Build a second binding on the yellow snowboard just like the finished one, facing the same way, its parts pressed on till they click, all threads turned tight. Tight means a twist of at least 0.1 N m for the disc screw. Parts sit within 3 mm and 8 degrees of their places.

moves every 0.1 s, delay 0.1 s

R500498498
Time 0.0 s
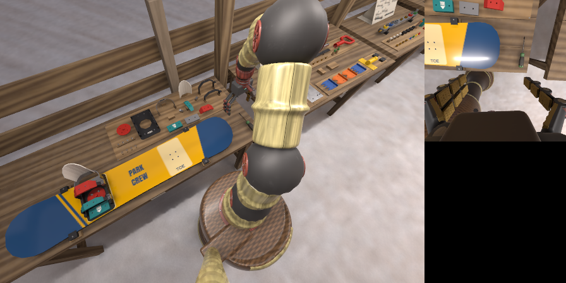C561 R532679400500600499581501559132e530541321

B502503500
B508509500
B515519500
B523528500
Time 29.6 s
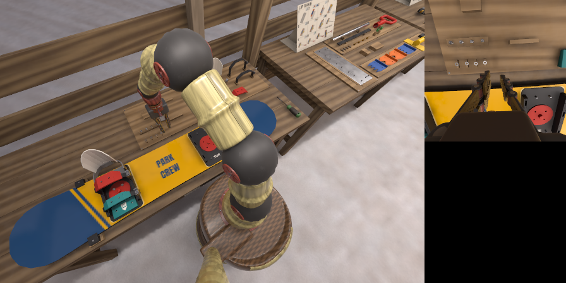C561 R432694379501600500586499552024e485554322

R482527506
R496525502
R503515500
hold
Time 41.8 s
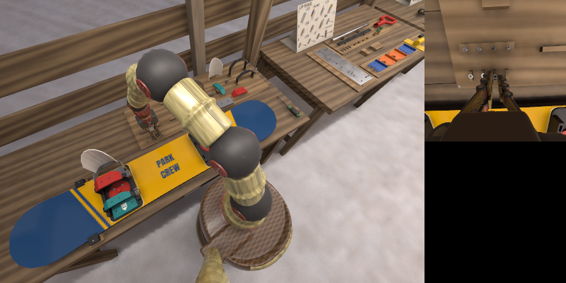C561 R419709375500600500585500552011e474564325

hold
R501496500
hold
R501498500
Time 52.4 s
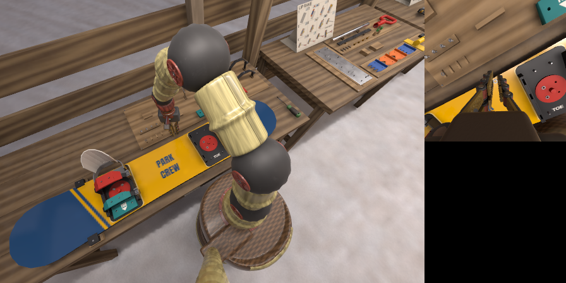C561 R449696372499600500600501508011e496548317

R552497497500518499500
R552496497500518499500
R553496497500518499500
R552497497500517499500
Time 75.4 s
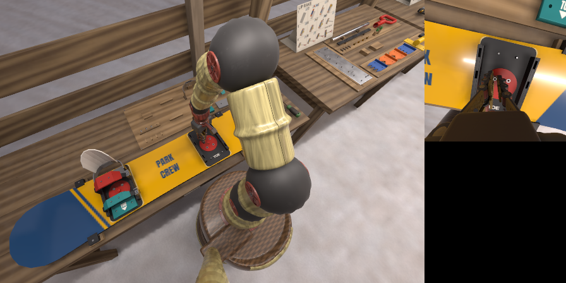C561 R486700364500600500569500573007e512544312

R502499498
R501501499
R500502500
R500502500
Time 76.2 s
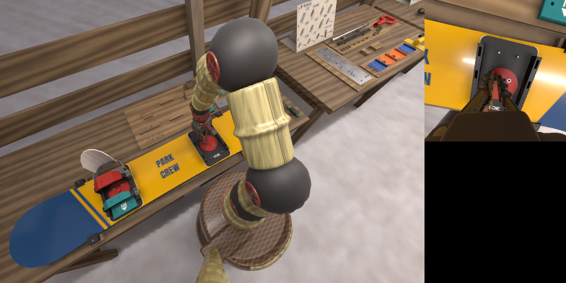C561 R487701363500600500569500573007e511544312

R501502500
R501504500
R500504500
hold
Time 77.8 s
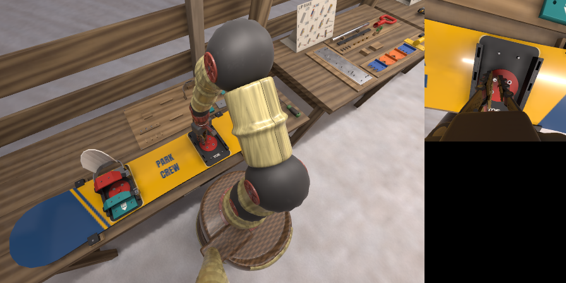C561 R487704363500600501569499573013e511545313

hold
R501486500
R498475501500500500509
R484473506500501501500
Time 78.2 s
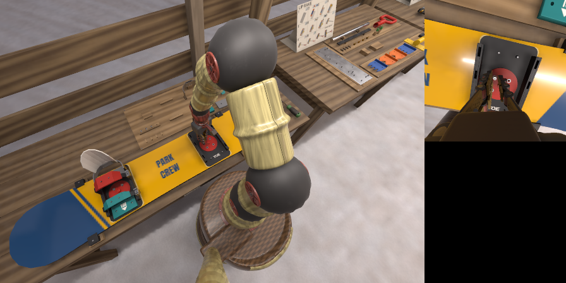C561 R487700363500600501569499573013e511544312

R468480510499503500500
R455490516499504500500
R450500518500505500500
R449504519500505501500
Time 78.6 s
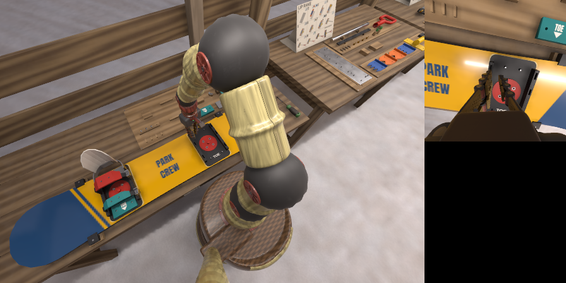C561 R471694369501600500572500569020e507543311

R450504518500505501500
R451504518500505501500
R450504518500505501500
R449504518501505502500
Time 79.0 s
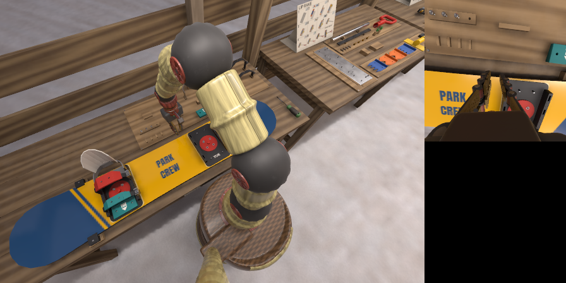C561 R450696377501600500577499564022e495549319

R449504518501505502500
R450503518500505501500
R451504519500505501500
R451504519501505501500
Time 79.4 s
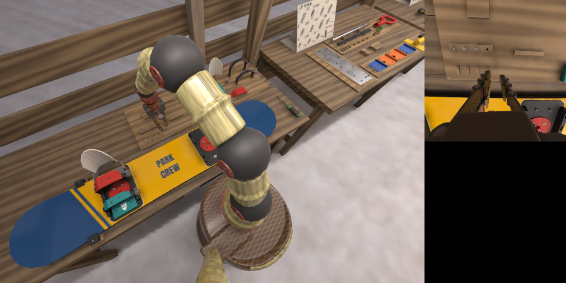C561 R427698385501600500582499558022e483558326

R454504517501504501500
R467509512500503502500
R481513507500502502500
R494509503
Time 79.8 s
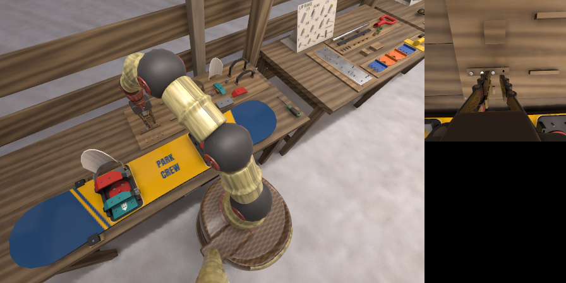C561 R411702391501600499585500553022e472568331

hold
hold
R501498500
R501500500
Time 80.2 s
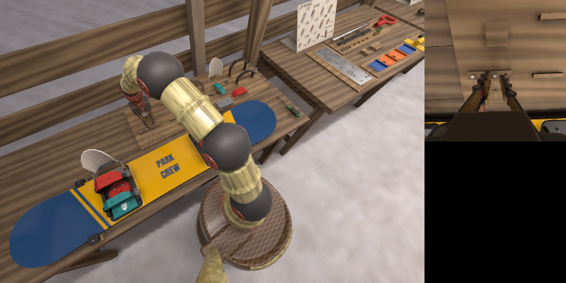C561 R409704391500600500585500553022e470571332

R501504500
R502508499
R503510499
R502509499
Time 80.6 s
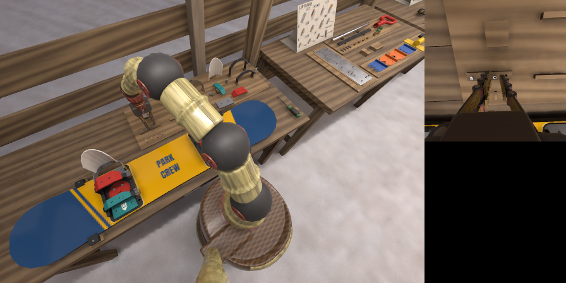C561 R409707391500600500585500553022e470572333

R502505500
R501500500
hold
R501497499500500500478
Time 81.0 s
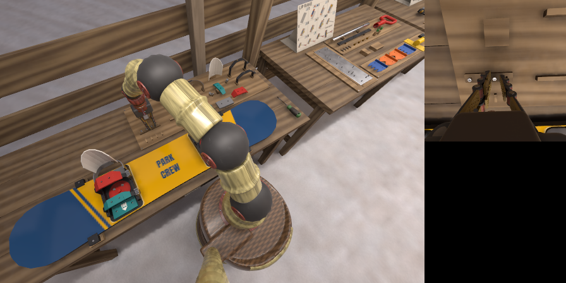C561 R409709391500600500585500553022e469573334

R502498499
hold
hold
R501498500
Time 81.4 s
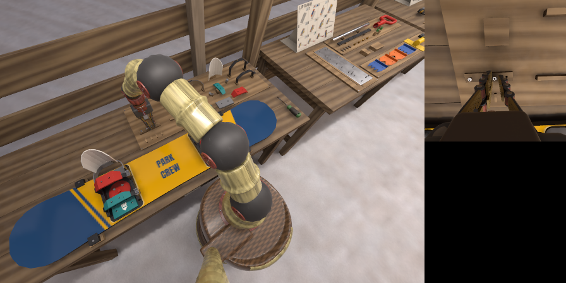C561 R409709391500600500585500553012e469573334

hold
hold
hold
R501497500
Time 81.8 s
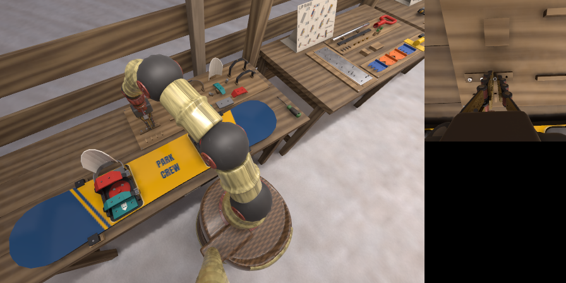C561 R409709391500600500585500553008e469573334

R502492500
R502487500
R501484499
R501485499
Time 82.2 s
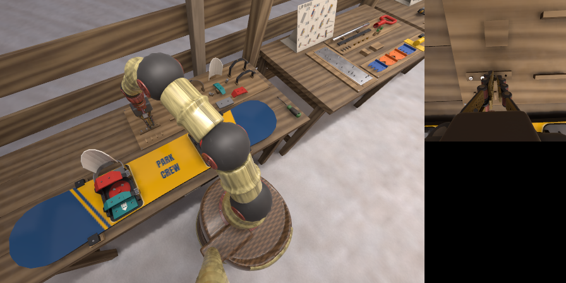C561 R410706391500600500585500553007e470572333

R501489500
hold
hold
hold
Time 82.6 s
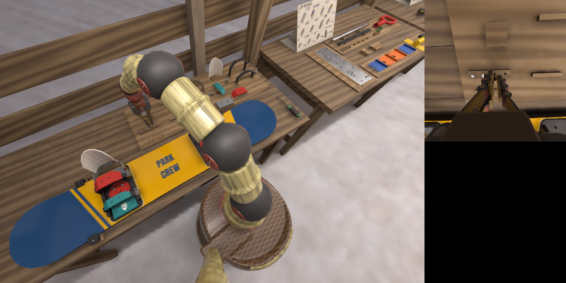C561 R409703391500600500585500553007e471570332

R507490497500501500500
R516483493
R530483487500502500500
R543489481500504500500
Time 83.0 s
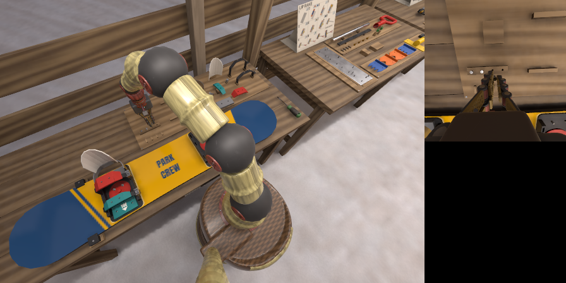C561 R414699389500600500586500552007e474567330

R550492478500505500500
R551492478500505500500
R551493478499504499500
R551493478499504499500
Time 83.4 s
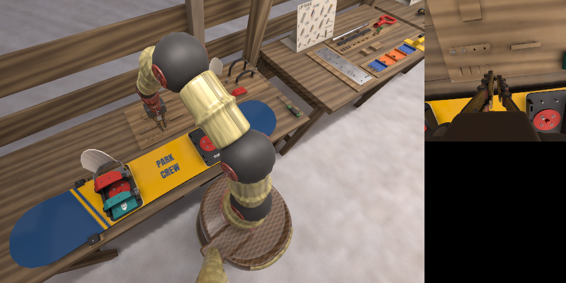C561 R431696382499600501589501546007e485555323

R550493478499504499500
R551492478500505499500
R551492477500505499500
R551492477499504499500
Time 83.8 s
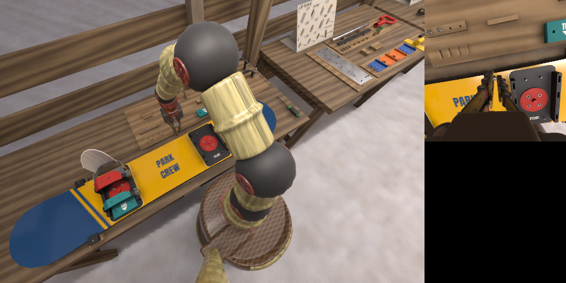C561 R453693372499600501591501540007e498547315

R551493478499504499500
R551493479499505499500
R550493479500505499500
R548494479500504499500
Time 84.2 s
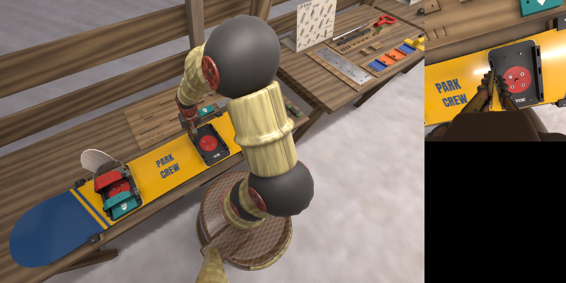C561 R476690362499600500594501533007e510541306

R541502482500503499500
R531511487500502498500
R517520494499501498500
R505523499
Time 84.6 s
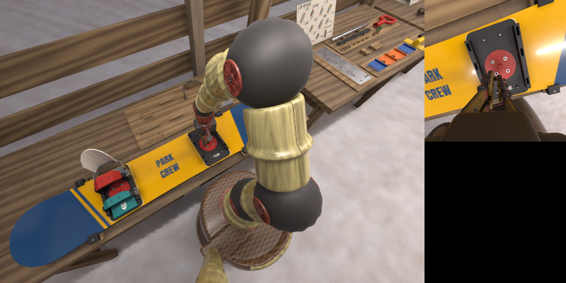C561 R491692356499600501596501529007e517538300

R501516500
hold
hold
hold
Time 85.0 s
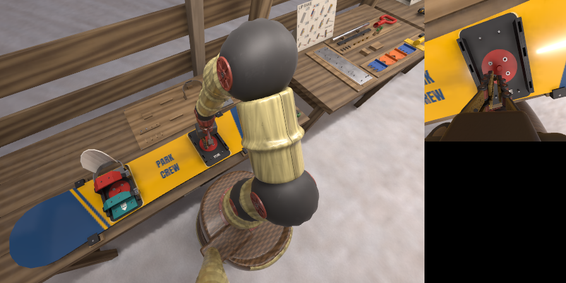C561 R492699355500600500596500529007e516541304

R501501499
R500503500
R500504500
R501503500
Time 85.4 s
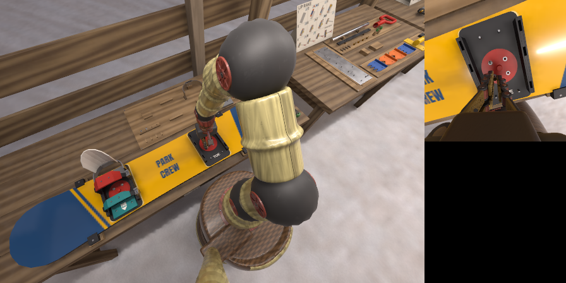C561 R492700355500600500596500529007e515541305

R501502499
R501502499
R501503499
hold
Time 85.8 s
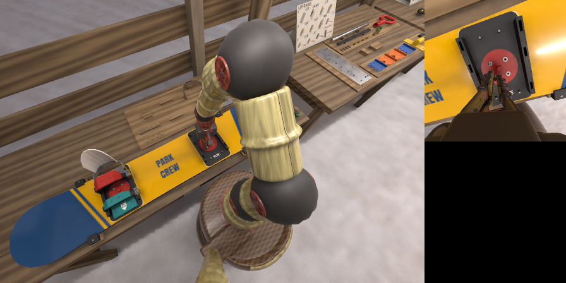C561 R492700355500600500596500529007e514542306

hold
R501500499
R501498499
hold
hold
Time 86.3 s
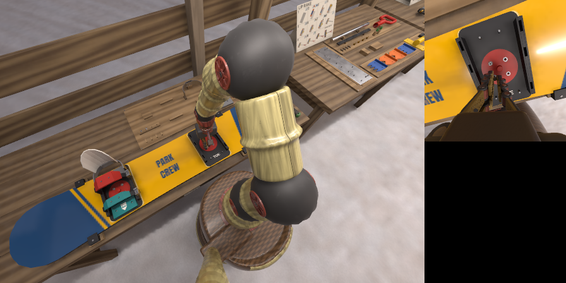C561 R492700355500600500596500529007e515542306

R501499499
R501501500
R501502500
R500503500
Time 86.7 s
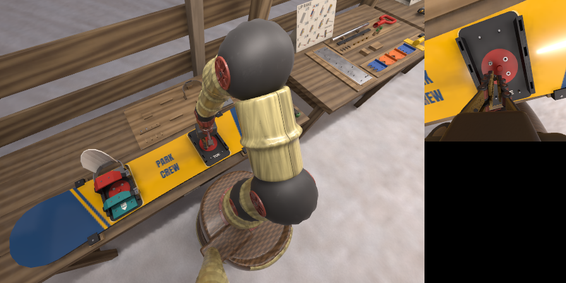C561 R492700355500600500596500529007e515542306

hold
hold
R501500500
R501498500
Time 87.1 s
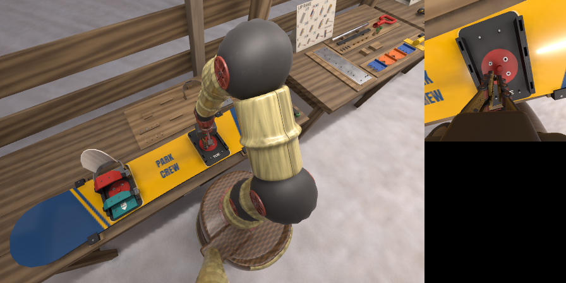C561 R492700355500600500596500529007e514542307

hold
hold
R501499500
R501500500
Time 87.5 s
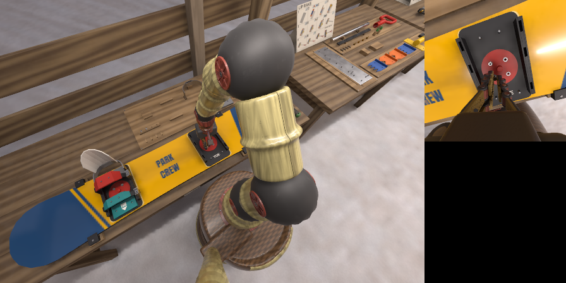C561 R492700355500600500596500529007e515542306

R500502500
R500502500
hold
hold
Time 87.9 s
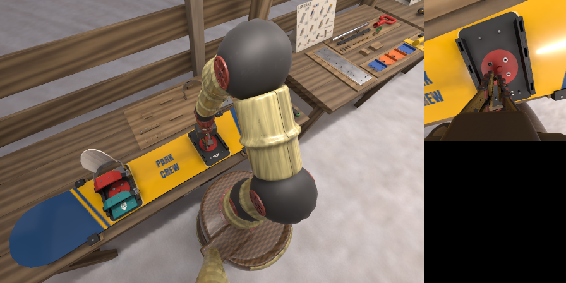C561 R492701356500600500596500529007e514542307

R500500499
R501498499
R502497498
R502498497
R502500498
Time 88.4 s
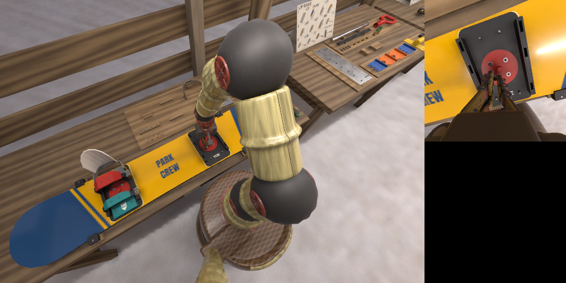C561 R492701355500600500596500529007e515542306

R501502499
hold
hold
R501499500
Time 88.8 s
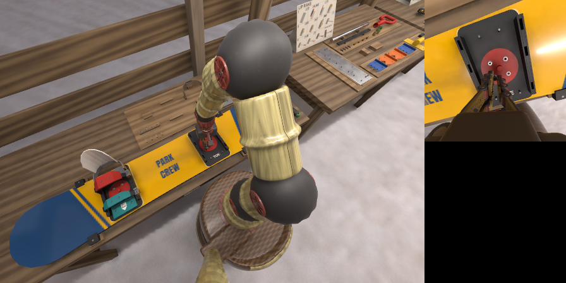C561 R492701355500600500596500529007e514542306

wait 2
R501500500
R500502500
R500504500
R501504500
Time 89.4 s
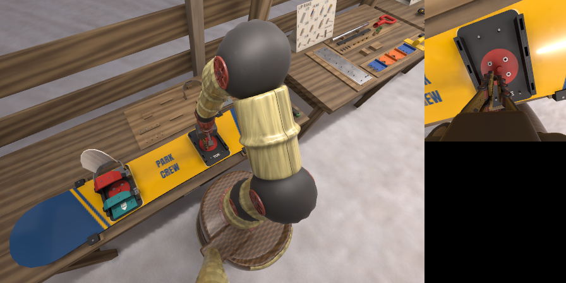C561 R492702355500600500596500529007e514543307

R501502499
hold
hold
R501500499500501501500
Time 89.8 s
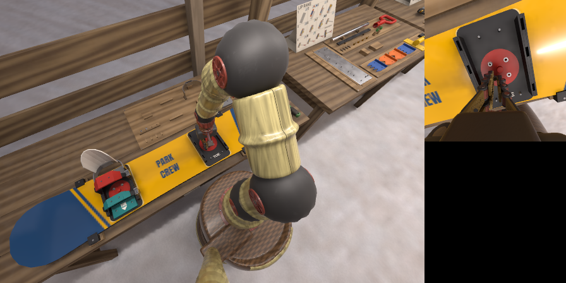C561 R492703355500600500596500529007e514543308

R501498499
R501497499500500500500
R501498500
R501501500
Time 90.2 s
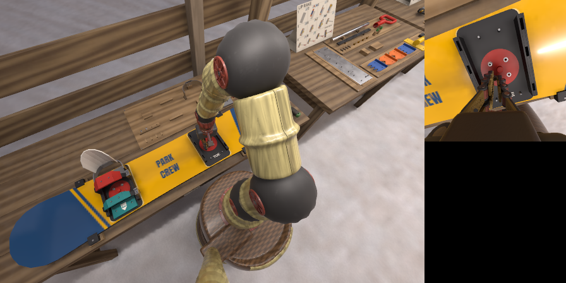C561 R492703355500600500596500528007e514543307

R501503500
hold
hold
R501500499
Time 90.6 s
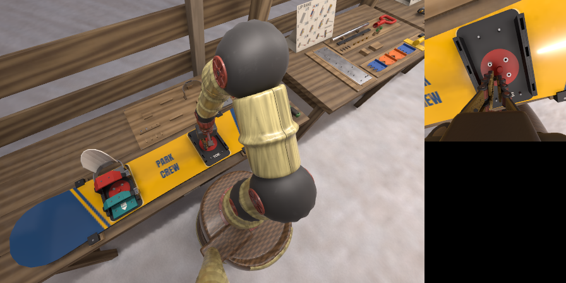C561 R492703356500600500596500529007e514543308

R501498499
R501497500
R500498500
R500501500
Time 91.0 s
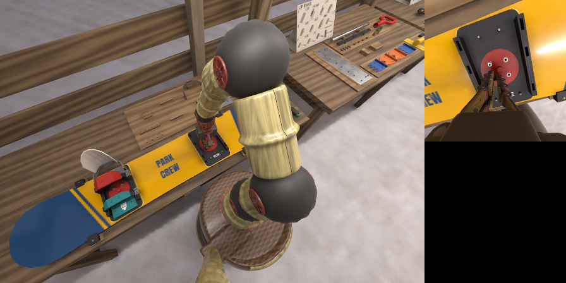C561 R492703355500600500596500529007e514543307

R501503500
hold
hold
R501500500
R501498500
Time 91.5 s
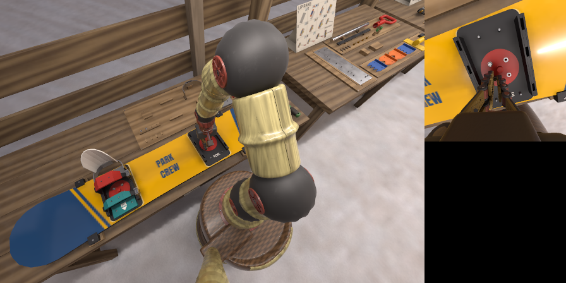C561 R492703356500600500596500529007e514543309

R501497499
R502498498
R502500498
R502503498
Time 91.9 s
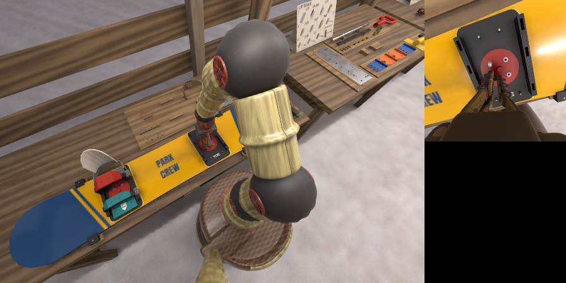C561 R492702355500600500596500529007e514543307

R501502499
hold
hold
R501500499500500500510
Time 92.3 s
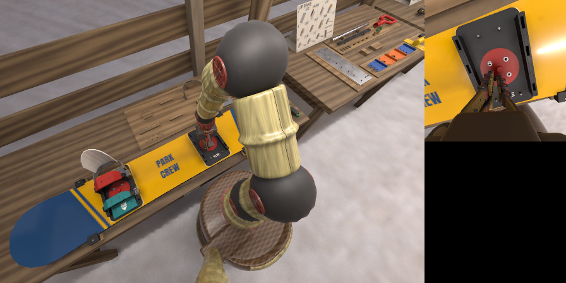C561 R492703355500600500596500529007e514543308

R501500499500500500506
hold
hold
hold
hold
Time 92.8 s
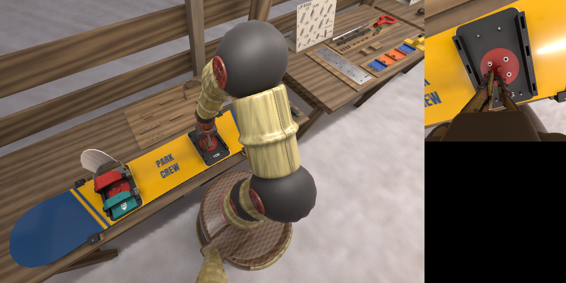C561 R492703355500600500596500529011e514543308

hold
hold
hold
hold
R501487500
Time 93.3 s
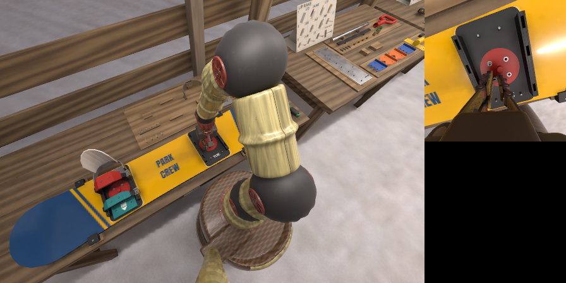C561 R492704355500600500596500529013e514543308

R499477501500500500509
R488473505501499500500
R475477508500498500500
R462487514500497500500
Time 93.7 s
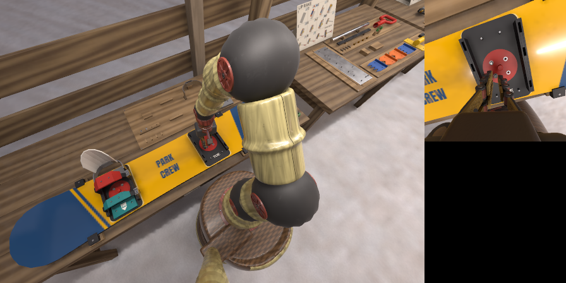C561 R490696356500600501596500529014e515540303

R455498516499496500500
R453503517499496501500
R454503517500496501500
R454503516501496501500
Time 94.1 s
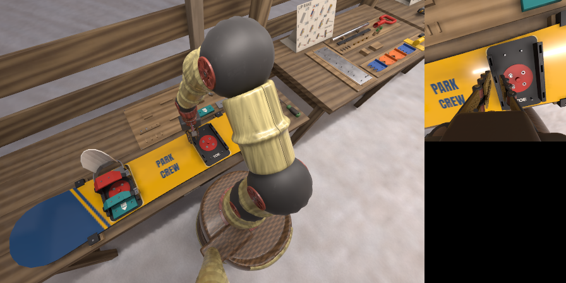C561 R472694362501600500594499534022e507542308

R454502516500496501500
R454502517500496501500
R454503517500496501500
R454503517500496502500
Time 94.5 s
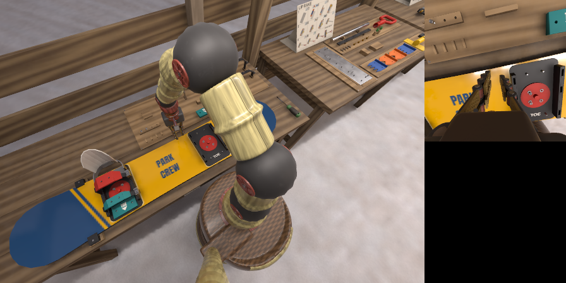C561 R452696370501600500592499539022e496548316

R454503517501496502500
R454503517501496501500
R454502517500496501500
R454502517500496501500
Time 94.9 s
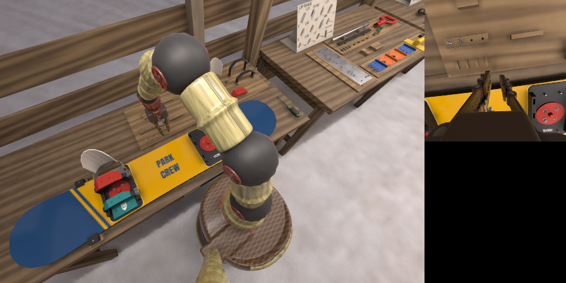C561 R431698377501600500589499545022e484555322

R455502517501496501500
R456502516501496501500
R459503515500497501500
R471509511500498501500
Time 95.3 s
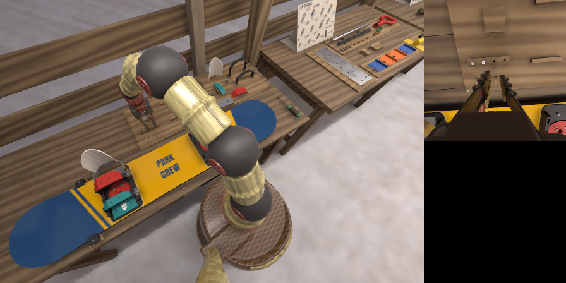C561 R411699384501600500586499550022e473565327

R485513507
R495508503501499502500
hold
R502497499
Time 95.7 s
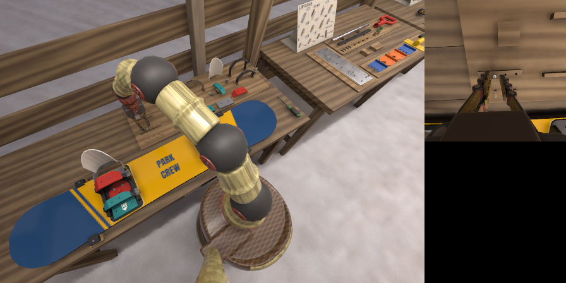C561 R403704387501600500585499552022e467572330

hold
R501500500
R501504500
R502508500
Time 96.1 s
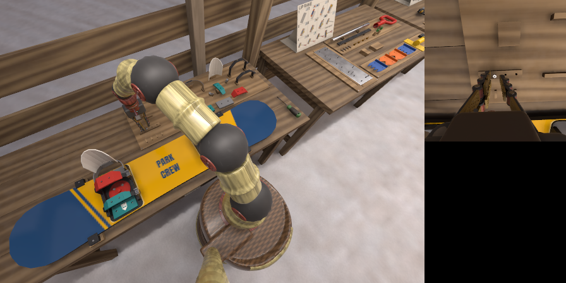C561 R402704387499600501585500552022e467572331

R503510499
R502508500
R502504500500501500500
hold
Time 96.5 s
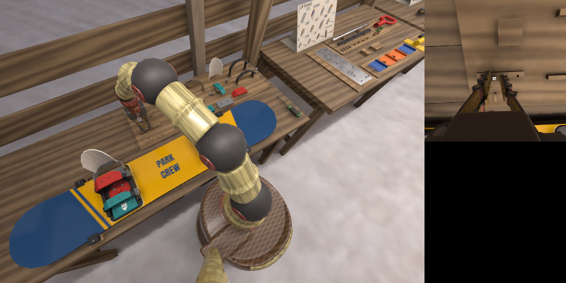C561 R403708387500600500585500552022e466574331

R501499499500500500500
R501498499500500500478
hold
hold
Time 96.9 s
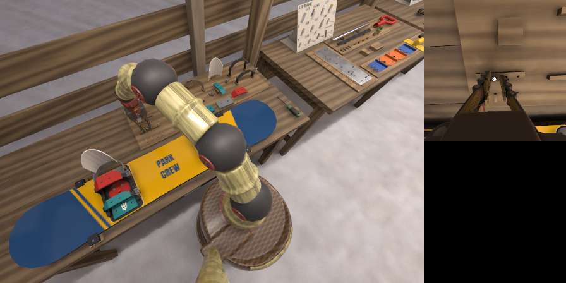C561 R403709387500600500586500552022e466575332

hold
hold
hold
hold
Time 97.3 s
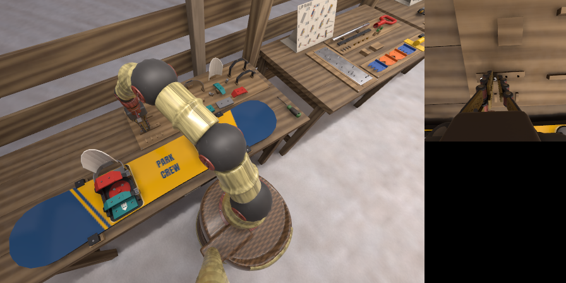C561 R403709387500600500586500552009e466575332

hold
hold
hold
R502497500
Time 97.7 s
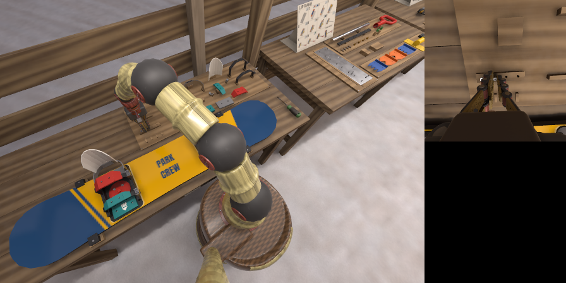C561 R403709387500600500586500552008e466575332

R502492500
R501487500
R501483500
R501484499
